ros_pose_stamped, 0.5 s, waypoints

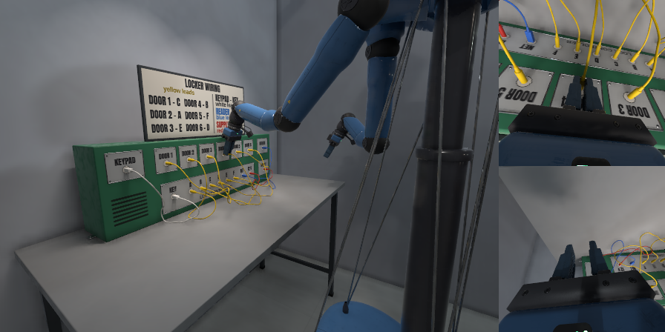R 350 -450 988, 47 7 -88, -14 99 0, 29. L 701 21 1036, 39 0 -92, 0 100 0, 10. Base. Camera -45 880 1157, 57 -80 -17, -82 -58 -2
right_pose: {position: {x: 0.3500, y: -0.4498, z: 0.9878}, orientation: {x: -0.071, y: 0.967, z: 0.017, w: 0.242}}
right_gripper: {position: 0.0292}
left_pose: {position: {x: 0.7014, y: 0.0208, z: 1.0363}, orientation: {x: 0.000, y: 0.980, z: 0.000, w: 0.197}}
left_gripper: {position: 0.0102}
base: {forward: 0.0000, left: 0.0000, turn_left: 0.000}

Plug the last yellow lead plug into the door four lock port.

right_pose: {position: {x: 0.3506, y: -0.4492, z: 0.9872}, orientation: {x: -0.070, y: 0.967, z: 0.018, w: 0.243}}
left_pose: {position: {x: 0.7205, y: 0.0214, z: 1.0362}, orientation: {x: 0.005, y: 0.980, z: -0.001, w: 0.200}}
left_gripper: {position: 0.0003}
base: {forward: -0.0003, left: 0.0000, turn_left: 0.000}
